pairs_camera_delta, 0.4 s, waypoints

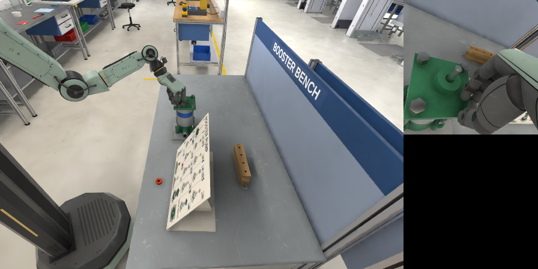R -130 -166 1036, -4 73 68, 90 33 -30, 20, tips 20 34 149, 31 69 150, 8 77 149, -13 51 69. Base. Camera 808, 4 -73 -68

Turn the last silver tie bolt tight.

position x=+9 y=+0 z=-1 grip=+7 thumb thumb_x=+0 thumb_y=-1 thumb_z=+0 index index_x=+0 index_y=+9 index_z=+0 middle middle_x=+0 middle_y=+1 middle_z=+0 ring ring_x=+0 ring_y=-3 ring_z=+9 | base forward=+0 left=+0 turn_left=+0.0
